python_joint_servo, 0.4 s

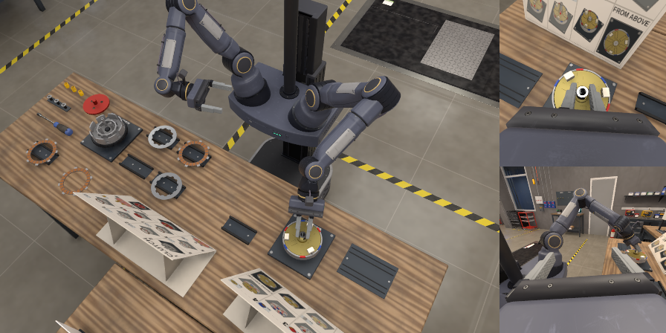R joints 24 19 25 109 53 88 53, 344 -58 283, -31 95 -7, 94 32 9, 110. L joints 53 31 51 101 86 -38 68, 579 403 105, 64 25 -73, 36 -93 0, 23. Torso joints 524. Base. Camera 1069 614 1329, -42 -35 -84, -55 83 -7
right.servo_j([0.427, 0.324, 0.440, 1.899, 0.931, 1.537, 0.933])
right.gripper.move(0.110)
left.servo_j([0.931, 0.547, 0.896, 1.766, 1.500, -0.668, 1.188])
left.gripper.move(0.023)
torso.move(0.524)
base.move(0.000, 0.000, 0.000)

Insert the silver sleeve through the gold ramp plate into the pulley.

left.servo_j([0.927, 0.560, 0.883, 1.775, 1.464, -0.661, 1.221])
left.gripper.move(0.015)
